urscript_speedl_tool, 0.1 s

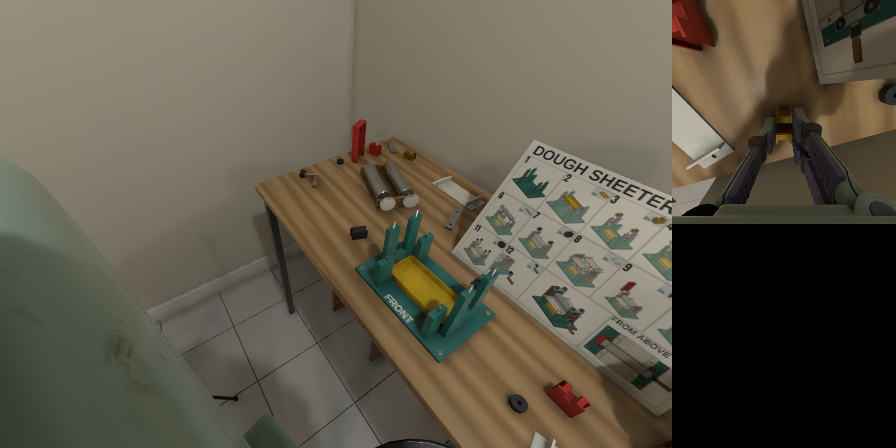R 492 524 66, 0 100 -1, 97 0 26, 19. Base. Head 41 44. Camera 1352, 0 69 73, 100 0 0

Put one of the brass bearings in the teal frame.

speedl(in_tool([0.000, 0.000, 0.000, 0.00, 0.00, 0.00]), a=5)
rq_move(234)
set_base([0.000, 0.000, 0.00])
set_head([0.00, 0.00])
